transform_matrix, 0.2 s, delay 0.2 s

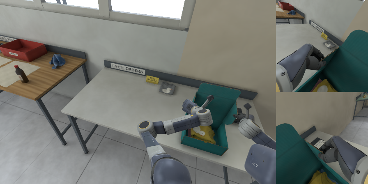R 625 -143 260, 70 33 -63, 43 -90 0, 0, tips 16 39 124, 20 54 126, 4 51 125, -13 49 121, -27 50 109. L 626 119 257, 70 -33 -64, -42 -91 0, 0, tips 16 -40 125, 21 -55 126, 4 -52 125, -12 -53 121, -28 -50 109. Base. Camera -106 276 923, 72 22 -66, 32 -95 4
right matrix: 0.574 0.426 0.699 0.625 0.270 -0.905 0.329 -0.143 0.773 0.000 -0.635 0.260; gripper: 0.000; thumb: 0.016 0.039 0.124; index: 0.020 0.054 0.126; middle: 0.004 0.051 0.125; ring: -0.013 0.049 0.121; little: -0.027 0.050 0.109
left matrix: 0.580 -0.424 0.696 0.626 -0.269 -0.906 -0.327 0.119 0.769 0.002 -0.639 0.257; gripper: 0.000; thumb: 0.016 -0.040 0.125; index: 0.021 -0.055 0.126; middle: 0.004 -0.052 0.125; ring: -0.012 -0.053 0.121; little: -0.028 -0.050 0.109
base: 0.000 0.000 0.000

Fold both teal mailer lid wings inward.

right matrix: 0.597 0.376 0.709 0.626 0.239 -0.927 0.290 -0.132 0.766 -0.004 -0.643 0.259; thumb: 0.016 0.050 0.120; index: 0.020 0.047 0.123; middle: 0.004 0.047 0.123
left matrix: 0.601 -0.377 0.705 0.625 -0.239 -0.926 -0.292 0.106 0.763 0.007 -0.646 0.255; thumb: 0.014 -0.053 0.121; index: 0.020 -0.048 0.123; middle: 0.004 -0.048 0.123; ring: -0.012 -0.052 0.121
